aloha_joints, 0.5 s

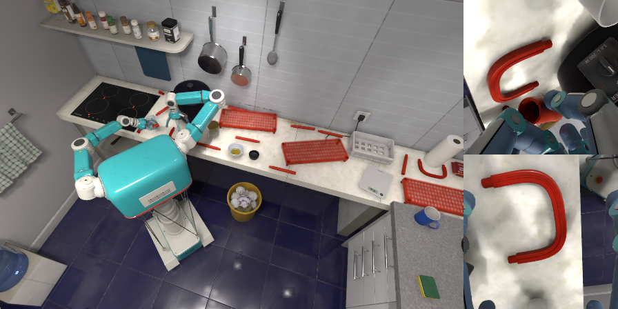R joints 84 94 -72 133 105 -84 -17, 330 -334 174, -1 1 -100, 27 96 0, 126, tips 0 -73 123, 72 0 123, 0 72 123, -72 0 123. L joints 86 14 -75 72 -71 41 57, 446 -194 127, -7 -76 -64, 100 -10 0, 18, tips 0 13 123, -17 0 79, 0 -18 126, -33 0 123. Torso joints 414. Base. Camera -807 4 1408, 47 -33 -82, -57 -82 1
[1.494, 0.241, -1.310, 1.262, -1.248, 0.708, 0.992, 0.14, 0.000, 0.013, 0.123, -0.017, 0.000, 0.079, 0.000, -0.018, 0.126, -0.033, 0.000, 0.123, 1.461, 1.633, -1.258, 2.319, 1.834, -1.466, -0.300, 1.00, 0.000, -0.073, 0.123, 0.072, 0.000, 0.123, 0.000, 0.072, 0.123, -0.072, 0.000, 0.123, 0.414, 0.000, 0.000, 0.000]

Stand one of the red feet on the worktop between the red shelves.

[1.491, 0.243, -1.307, 1.258, -1.244, 0.712, 0.983, 0.03, 0.000, 0.009, 0.121, -0.017, 0.000, 0.079, 0.000, -0.013, 0.125, -0.033, 0.000, 0.124, 1.461, 1.627, -1.259, 2.314, 1.832, -1.468, -0.299, 1.00, 0.000, -0.073, 0.123, 0.072, 0.000, 0.123, 0.000, 0.072, 0.123, -0.072, 0.000, 0.123, 0.414, 0.025, -0.002, 0.084]
